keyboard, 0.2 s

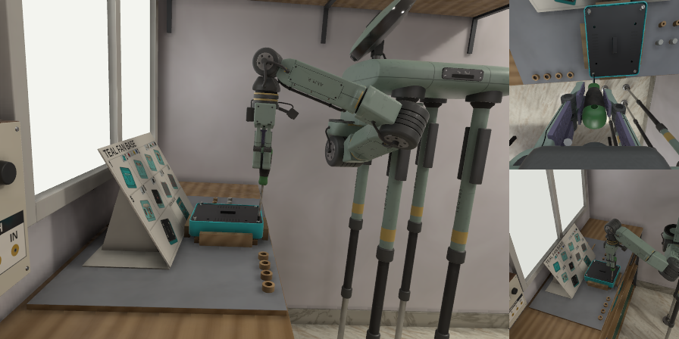R 27 142 883, -1 100 0, 3 0 100, 31. Base. Camera 1144, 1 19 98, 100 -6 0

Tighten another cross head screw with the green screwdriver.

> s1 q23 x8
